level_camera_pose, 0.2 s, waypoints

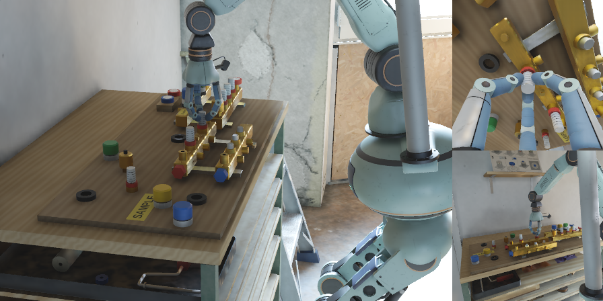R -65 593 1744, 1 100 0, 29 0 -96, 13, tips 0 -14 146, 13 7 146, -12 7 145. Base. Camera 700, 0 37 93, 100 0 0
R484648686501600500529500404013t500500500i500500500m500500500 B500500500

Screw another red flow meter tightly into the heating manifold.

R484648686501600500485500401000t500518490i477487484m519488487 B499500500
